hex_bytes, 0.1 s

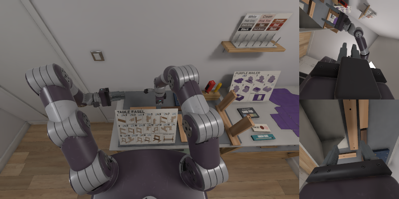R 65 697 479, 1 100 -1, -4 1 100, 67. L -155 518 420, 97 8 22, 0 -94 33, 17. Base. Head -1 53. Camera 925, 0 80 60, 100 0 0

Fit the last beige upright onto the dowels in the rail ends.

80D81F9108008008004A4800800800800800800D11800800800800800
